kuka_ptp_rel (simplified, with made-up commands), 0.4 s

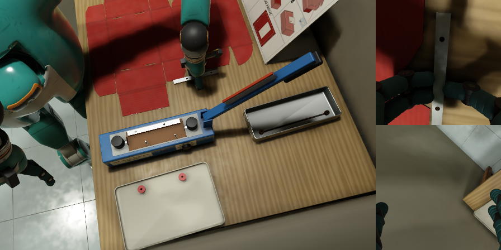R joints 121 41 -83 110 101 -107 -18, 391 -91 283, 20 -43 -88, -27 84 -48, 126, tips 0 -75 146, 12 74 147, -12 74 147. L joints 28 102 -54 126 -102 57 19, 254 436 1, -7 4 -100, 93 -36 -7, 8, tips 0 13 129, 12 -12 130, -12 -12 130. Torso joints 474. Base. Camera 643 172 829, -30 17 -94, 58 81 -5

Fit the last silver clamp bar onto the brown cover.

L: PTP_REL {A1 0.80, A2 3.49, A3 1.32, A4 1.92, A5 3.55, A6 0.28, A7 -1.07}
L: GRIP(0.0)
